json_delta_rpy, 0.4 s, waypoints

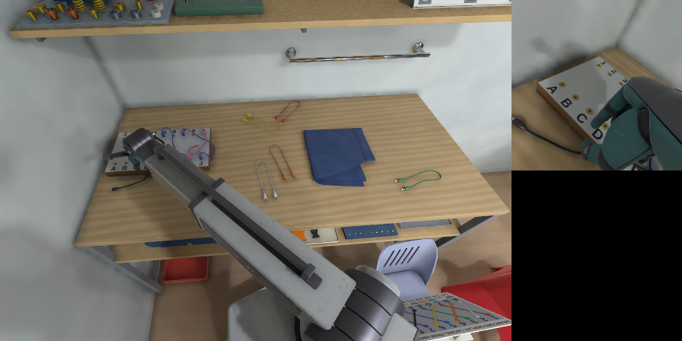R 596 550 923, -10 25 -96, 94 33 -1, 5, tips 15 31 122, 15 64 123, 6 36 87, -9 31 79, -18 32 70. Base. Head -5 53. Camera 27 167 1606, 60 -5 -80, -8 -100 0

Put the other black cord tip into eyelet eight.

{"arm": {"position": {"x": -23.2, "y": 38.1, "z": -19.7}, "rotation": {"roll": 25.4, "pitch": 9.6, "yaw": -5.8}, "thumb": {"thumb_x": -0.2, "thumb_y": -0.1, "thumb_z": -0.2}, "index": {"index_x": 0.1, "index_y": -0.2, "index_z": 0.1}, "middle": {"middle_x": 0.0, "middle_y": 0.0, "middle_z": -0.8}, "ring": {"ring_x": 0.4, "ring_y": -0.4, "ring_z": -1.2}, "little": {"little_x": 0.5, "little_y": 0.4, "little_z": 0.3}}, "base": {"forward": 0.1, "left": -0.2, "turn_left": 0.0}}
